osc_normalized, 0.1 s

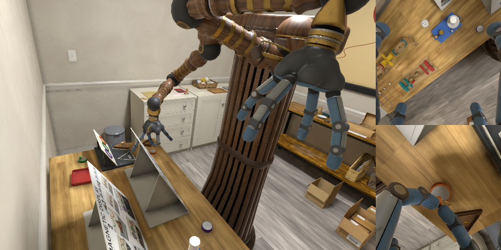R 380 -321 67, 0 1 -100, 3 -100 -1, 5, tips 0 -12 164, 128 0 171, 0 13 164, -135 0 167. L 489 505 582, 21 -1 -98, 0 -100 1, 195, tips 0 110 179, 110 0 179, 0 -110 179, -110 0 179. Base. Camera 898 710 772, -54 -72 -43, -82 56 10

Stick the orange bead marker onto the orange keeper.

[-0.004, -0.002, -0.044, 0.000, 0.000, 0.000, 1.00, 0.000, 0.000, 0.000, 0.000, 0.000, 0.000, 0.000, 0.000, 0.000, 0.000, 0.000, 0.000, 0.000, 0.000, 0.000, 0.000, 0.000, 0.000, -1.00, 0.000, 0.000, 0.000, 0.000, 0.000, 0.000, 0.000, 0.000, 0.000, 0.000, 0.000, 0.000, 0.000, 0.000, 0.000]
